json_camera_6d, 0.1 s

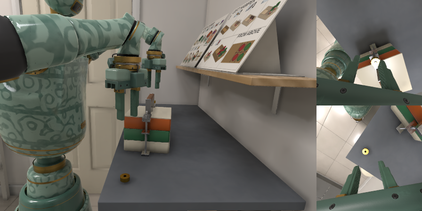R -84 22 530, -4 97 23, 59 -16 79, 39. L -25 -93 896, -4 98 22, 75 17 -63, 41. Base. Camera 335, 4 -97 -22
{"right": {"position": [-0.084, 0.022, 0.530], "rotation": [-0.803, -0.167, 0.572, 0.595, -0.160, 0.788], "gripper": 0.039}, "left": {"position": [-0.025, -0.093, 0.896], "rotation": [0.655, -0.136, 0.743, 0.754, 0.175, -0.633], "gripper": 0.041}, "base": [0.000, 0.000, 0.000]}

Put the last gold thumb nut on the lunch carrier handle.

{"right": {"position": [-0.087, 0.068, 0.528], "rotation": [-0.804, -0.162, 0.572, 0.593, -0.154, 0.790], "gripper": 0.039}, "left": {"position": [-0.022, -0.073, 0.879], "rotation": [0.524, -0.159, 0.837, 0.851, 0.146, -0.505], "gripper": 0.041}, "base": [0.000, 0.000, 0.000]}
